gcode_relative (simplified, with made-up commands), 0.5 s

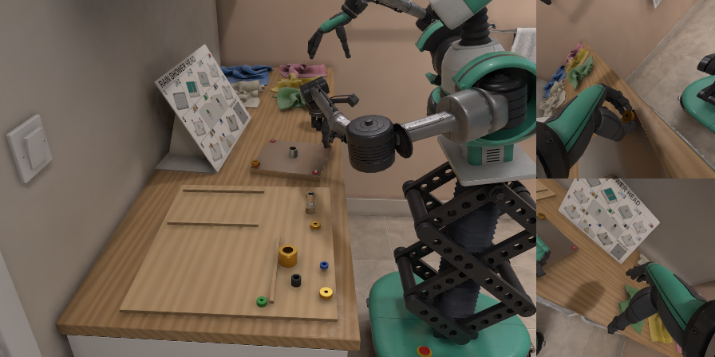R 400 -328 238, 0 0 -100, 100 0 0, 96, tips 15 -12 123, 21 106 124, 4 106 125, -13 107 122, -28 104 102. L 406 -91 38, 0 0 -100, 26 97 0, 20, tips 17 -30 124, 24 -65 125, 6 -65 124, -10 -40 61, -21 -41 55. Base. Camera 447 1185 625, 10 -87 -49, -100 -9 -3

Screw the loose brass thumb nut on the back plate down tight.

T2 G91 G1 X-1.2 Y-1.2 Z0.0 A0.2 B0.1 C51.1 S20.0
T2 M100 (thumb) -0.2 1.2 0.4
T2 M100 (index) -0.1 -1.1 -0.5
T2 M100 (middle) 0.0 -0.9 0.1
